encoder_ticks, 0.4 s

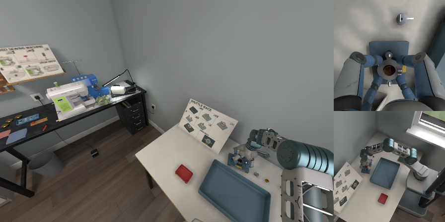R joints 19 -39 51 81 0 47 -129, 651 105 800, 0 0 -100, -85 52 0, 52, tips 0 -35 157, 35 0 158, 0 37 157, -37 0 157. Torso joints 581. Base. Camera 4 221 1565, 58 53 -62, 67 -74 0
2267,1599,2630,2975,2050,2586,585,52,0,-35,157,35,0,158,0,37,157,-37,0,157,581,0,0,2048

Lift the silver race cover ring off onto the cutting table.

2267,1599,2624,2976,2050,2591,585,37,0,-26,154,20,0,152,0,21,152,-21,0,152,581,0,0,2048
